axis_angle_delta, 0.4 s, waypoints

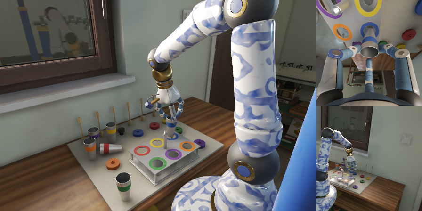R 415 -84 153, -3 -29 -96, 84 -53 13, 41, tips 0 -30 146, 26 16 146, -22 12 145. Base. Camera -76 410 522, 69 -59 -42, -65 -76 0

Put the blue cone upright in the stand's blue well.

position: -0.1 0.0 -4.2; rotation: -0.87 0.49 0.00 1.6; gripper: 2.7; thumb: 0.0 0.3 0.0; index: -0.3 -0.5 -0.2; middle: 0.0 0.0 0.0
